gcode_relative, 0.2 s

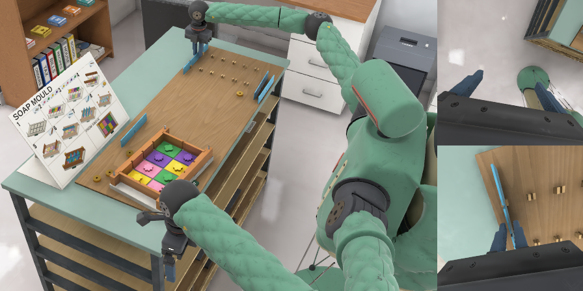R 854 -664 44, 0 0 -100, -99 12 0, 16. L 467 508 264, 0 0 -100, 0 -100 0, 110. Base. Camera 202 1159 1289, 20 -70 -68, -95 -32 5

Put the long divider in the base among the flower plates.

T1 G91 G1 X-0.2 Y0.2 Z-3.4
